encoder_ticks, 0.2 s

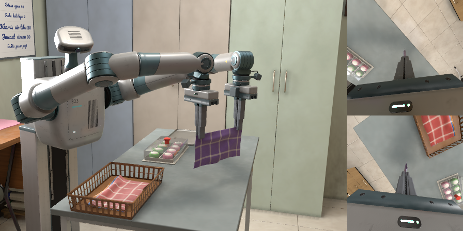R joints 115 3 -105 60 -62 90 -20, 692 27 206, 0 2 -100, -96 27 0, 2. L joints 112 24 -102 59 -71 97 -72, 747 226 206, 0 -2 -100, 96 -27 0, 2. Torso joints 557. Base. Camera 1380 -1154 569, -55 81 -21, 82 57 2
3357,2086,849,2734,1347,3073,1816,2,3318,2326,887,2718,1241,3153,1232,2,557,0,0,2048

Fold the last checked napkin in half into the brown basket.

3360,2115,851,2773,1343,3069,1801,4,3322,2329,888,2757,1247,3146,1290,3,557,0,0,2048
